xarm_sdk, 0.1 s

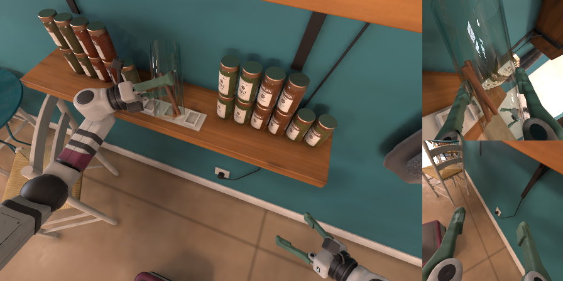R 499 -311 832, 46 73 -50, 81 -58 -9, 100. L 677 124 1053, 58 -81 9, -43 -21 88, 84. Camera 315 -125 1479, 49 18 -86, 36 -93 1
right.set_servo_cartesian([499.2, -310.7, 832.5, -169.2, -59.6, 45.4])
right.set_gripper_position(850)
left.set_servo_cartesian([677.5, 124.2, 1053.4, 84.2, -28.2, 38.0])
left.set_gripper_position(715)

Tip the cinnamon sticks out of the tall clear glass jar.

right.set_servo_cartesian([498.8, -310.7, 832.8, -169.4, -59.6, 45.5])
left.set_servo_cartesian([666.8, 127.9, 1046.9, 83.2, -20.5, 33.9])
left.set_gripper_position(595)
